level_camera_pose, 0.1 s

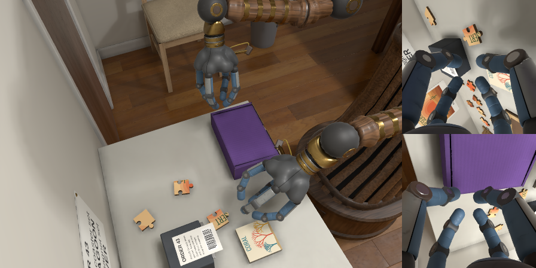R 9 754 693, 3 93 -36, -41 -32 -85, 37, tips 0 -33 179, 23 0 180, 0 24 180, -24 0 180. L 81 799 355, -70 68 -23, 41 64 65, 40, tips 0 30 179, 29 0 178, 0 -29 179, -29 0 179. Base. Camera 902, -5 80 60, 100 6 0
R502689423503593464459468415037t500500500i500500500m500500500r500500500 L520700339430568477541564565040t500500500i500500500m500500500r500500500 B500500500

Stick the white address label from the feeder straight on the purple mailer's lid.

R502690426510593464453473416018t500512500i493500499m500491499r509500499 L516700333425561474527565571040
